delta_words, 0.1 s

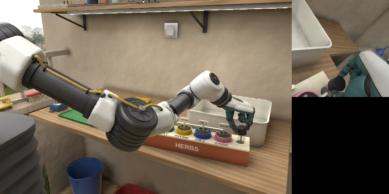R 329 359 730, 23 97 2, 97 -23 11, 13, tips 15 28 124, 15 67 125, 7 45 63, -10 42 56, -22 41 51. Base. Camera 479, 0 31 95, 100 1 0

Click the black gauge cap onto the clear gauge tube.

R right 2 down 1 tipnear 1 tipleft 6 close 13t501508499i501492499m500500500r500499501l500500500 B500500500
